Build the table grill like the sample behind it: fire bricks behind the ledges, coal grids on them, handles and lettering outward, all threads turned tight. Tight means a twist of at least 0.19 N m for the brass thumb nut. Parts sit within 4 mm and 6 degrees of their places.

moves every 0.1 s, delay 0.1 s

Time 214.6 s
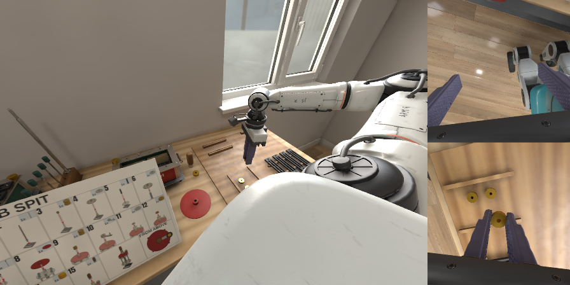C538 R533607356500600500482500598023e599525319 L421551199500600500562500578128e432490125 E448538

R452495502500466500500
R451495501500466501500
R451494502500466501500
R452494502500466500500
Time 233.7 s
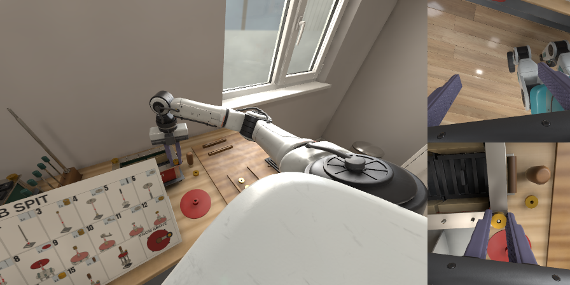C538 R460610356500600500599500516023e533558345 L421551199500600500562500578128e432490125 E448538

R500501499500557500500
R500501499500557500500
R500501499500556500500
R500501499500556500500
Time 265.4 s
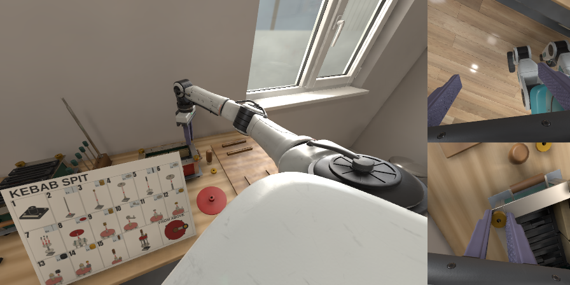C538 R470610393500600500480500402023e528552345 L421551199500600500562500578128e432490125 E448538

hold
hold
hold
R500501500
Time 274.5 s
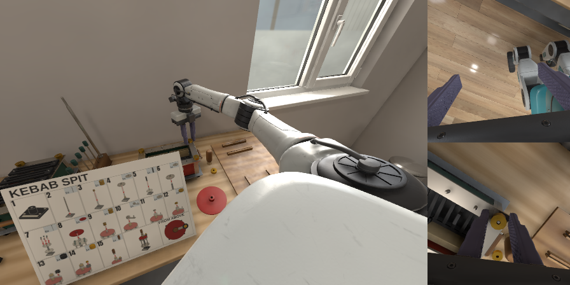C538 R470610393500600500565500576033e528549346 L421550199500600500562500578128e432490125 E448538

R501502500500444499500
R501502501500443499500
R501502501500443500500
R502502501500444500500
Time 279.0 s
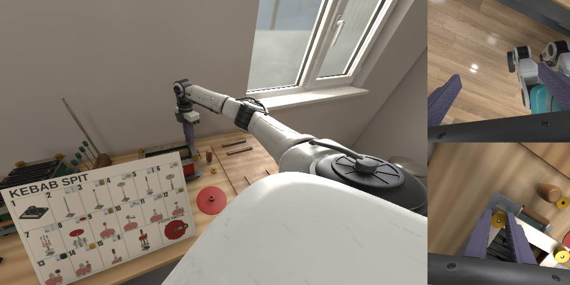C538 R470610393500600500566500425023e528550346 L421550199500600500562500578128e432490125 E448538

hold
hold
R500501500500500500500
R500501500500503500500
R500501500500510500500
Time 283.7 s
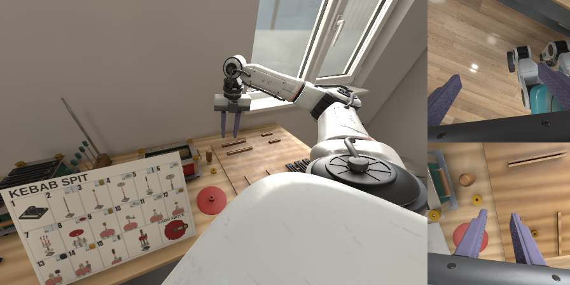C538 R519588372500600501600500507038e580539336 L421550199500600500562500578128e432490125 E448538

R545493481499468500500
R543496480499467499500e535485466
R536506479500467499500e529488467
R527518477500467500500e525491468
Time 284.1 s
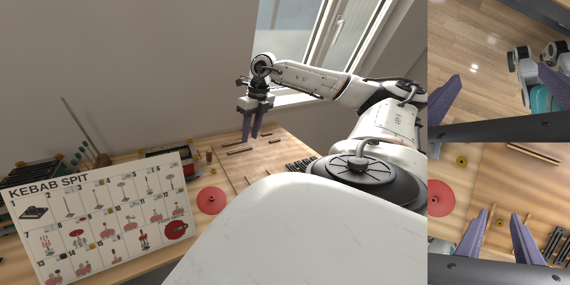C538 R538586363500600500584500554038e597531322 L421550199500600500562500578128e432489125 E448538

R521529474499467500500e519490471
R516536473499467500500e516493474
R514539474500468500500
R512539476500471500500
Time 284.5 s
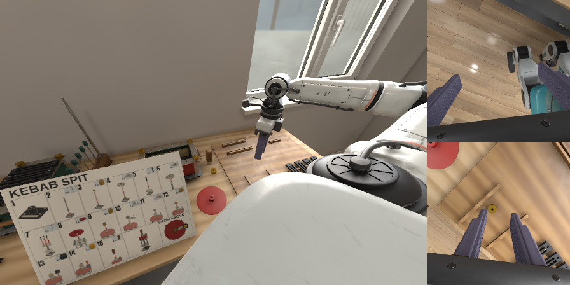C538 R547601351500600500543500590038e608526306 L421550199500600500562500578128e432490125 E448538

R509540481500479500500
R506540489500487500500
R503541495500493500500
R500540499e494506513
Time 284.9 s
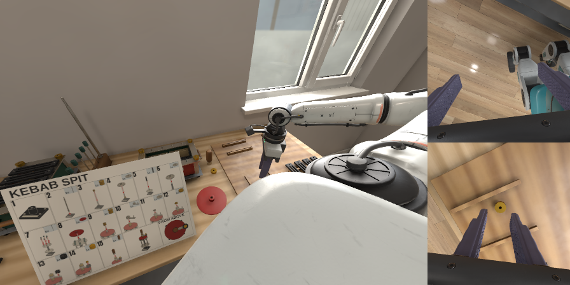C538 R550617345500600500521500598038e609525304 L421551199500600500562500578128e432490125 E448538

R500531500
R500520500
R500509500
hold
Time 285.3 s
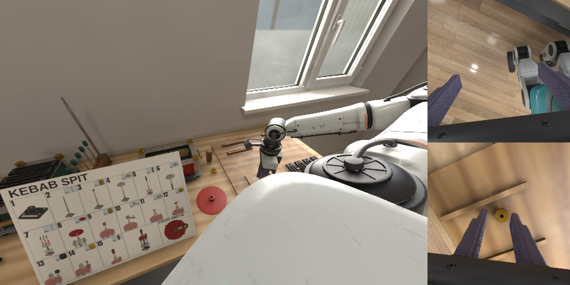C538 R550629345500600500521500598038e606526309 L421550199500600500562500578128e432489125 E448538

hold
R500500500
R500500500
hold
R501501502
R502505503
R503509503
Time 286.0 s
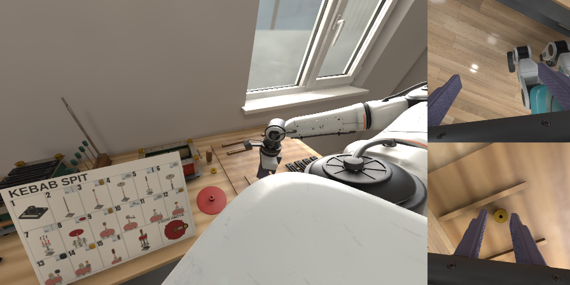C538 R551630345500600500521500598038e606526309 L421550199500600500562500578128e432489125 E448538

R503512502
R502513501499499499500
R500510501
R500506500500500500500
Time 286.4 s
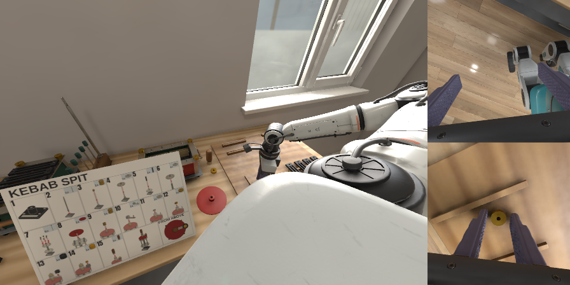C538 R551635346500600499520501598038e605527311 L421550199500600500562500578128e432489125 E448538

R500503500
R500501500
hold
R500500500500500500462
hold
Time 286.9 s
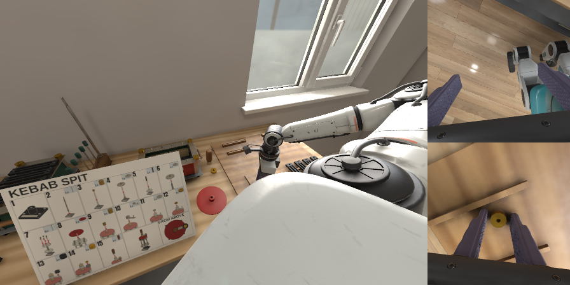C538 R551636346500600500520500598038e604527312 L421550199500600500562500578128e432489125 E448538

hold
hold
hold
hold
hold
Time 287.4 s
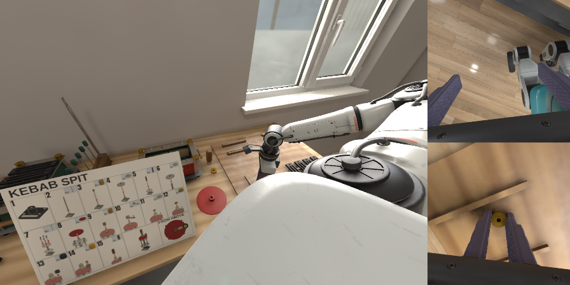C538 R551636346500600500520500598023e604527312 L421550199500600500562500578128e432489125 E448538

hold
R500495500
R500488500
R500474500
R500461499e510496482
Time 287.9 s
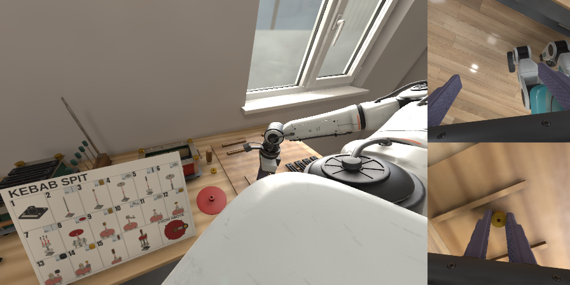C538 R551632346500600500520500598023e605527311 L421550199500600500562500578128e432489125 E448538

R499453499e510498482
R496452500500497500500
R484461502500490500500
R470472502499483500500
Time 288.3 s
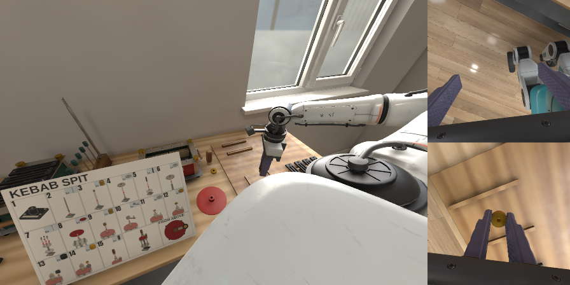C538 R550613346500600500517500599023e609525304 L421551199500600500562500578128e432490125 E448538

R457482504499475499500
R449490505500470500500
R446493505500468500500
R446493505500468500500
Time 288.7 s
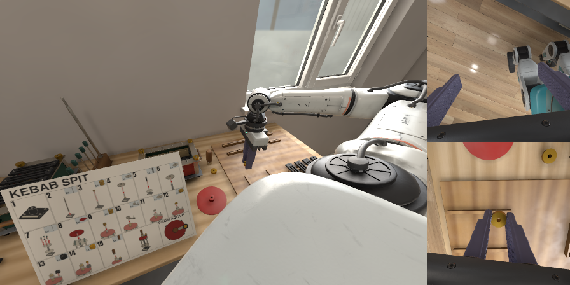C538 R530605348500600500477501597023e601530317 L421551199500600500562500578128e432490125 E448538

R446492505500469501500
R447492505501469501500
R447492505501469501500
R446493505500468500500
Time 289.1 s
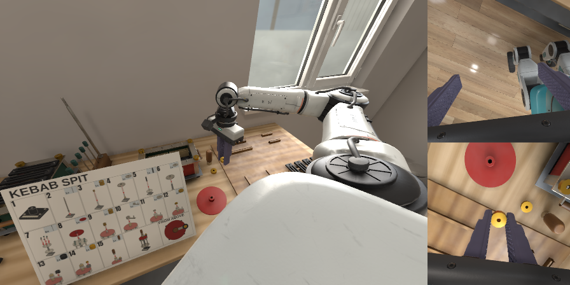C538 R504601351500600500430500571023e577541338 L421551199500600500562500578128e432490125 E448538

R446493505500468500500e448512522
R446493504501469501500
R446493502501469501500
R447496499500468500500
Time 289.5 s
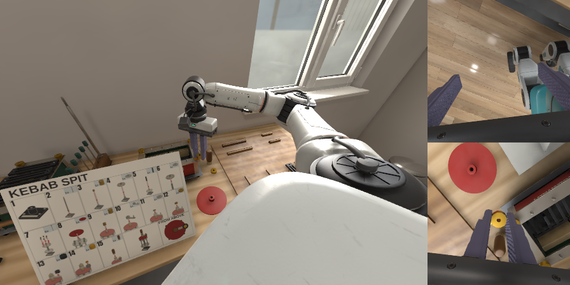C538 R483598353500600500407500536023e559544345 L421550199500600500562500578128e432490125 E448538

R446498496500468501500
R446499494501468501500
R446500493501468501500
R446500492501468501500
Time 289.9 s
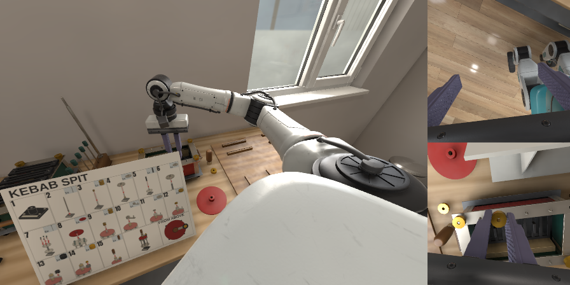C538 R459597351501600500401501488023e535546347 L421550199500600500562500578128e432489125 E448538

R446500493501469501500
R447501493500469501500
R449502493500470501500
R454504494501473501500
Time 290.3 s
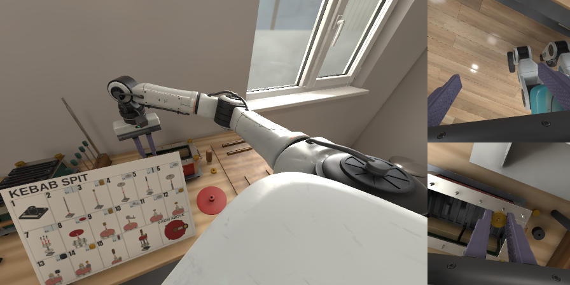C538 R436598348501600499417500444023e512544342 L421550199500600500562500578128e432489125 E448538

R468506497501481501500
R483508499501490501500
R493506500500496501500
hold
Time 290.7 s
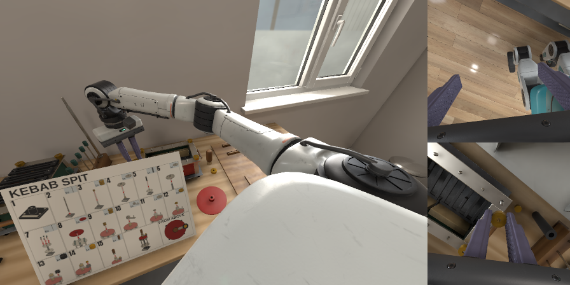C538 R424600346500600500434500425023e497543335 L421550199500600500562500578128e432489125 E448538

R500500500
hold
hold
R502500498
R503501496
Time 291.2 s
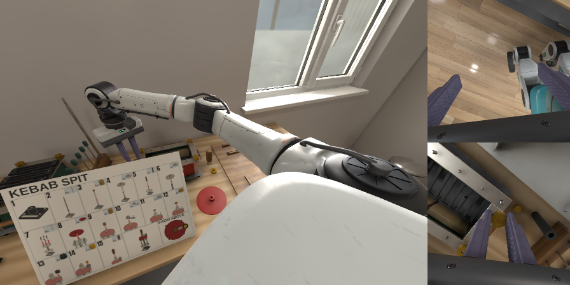C538 R424600346500600500434500425023e497543334 L421550199500600500562500578128e432490125 E448538

R505503494
R506504493500500500500
R505507495
R503509496
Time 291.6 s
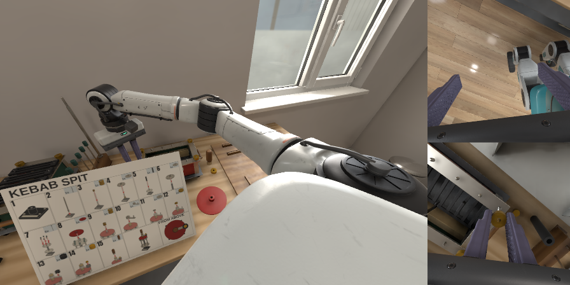C538 R426602343500600500434500425023e500544336 L421550199500600500562500578128e432490125 E448538

R501508498500500500500
R500506500
hold
hold
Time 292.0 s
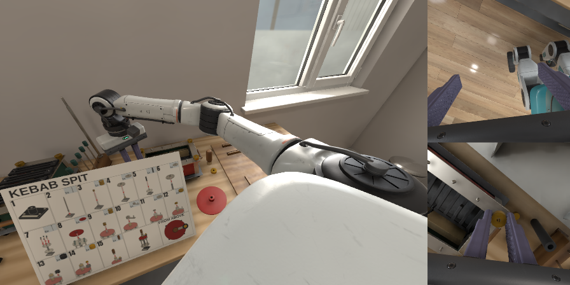C538 R426605343500600500434500425023e501546336 L421550199500600500562500578128e432490125 E448538

hold
R500501500
R500503500
R501504500
R500505500
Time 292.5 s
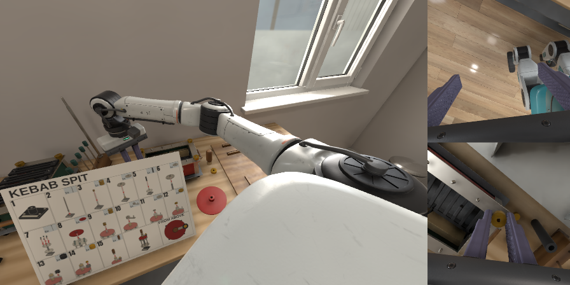C538 R426606343500600500434500425023e501547336 L421550199500600500562500578128e432490125 E448538

R500505500
R500506500
R500505500
R500505500
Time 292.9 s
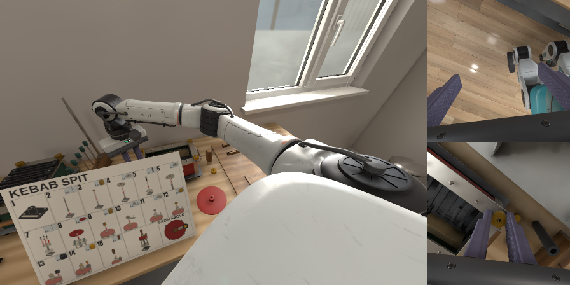C538 R426609343500600500434500425023e501548336 L421550199500600500562500578128e432490125 E448538

hold
hold
R500502500500524500500
R500502500500548500500
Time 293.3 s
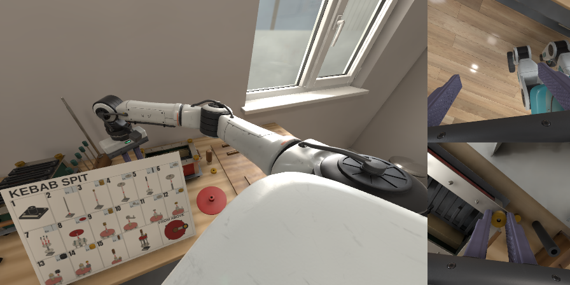C538 R426609343500600500424500435023e501548336 L421550199500600500562500578128e432490125 E448538

R500503500500556500500
R500503500500557500500
R500503499500558501500
R500503499500558501500
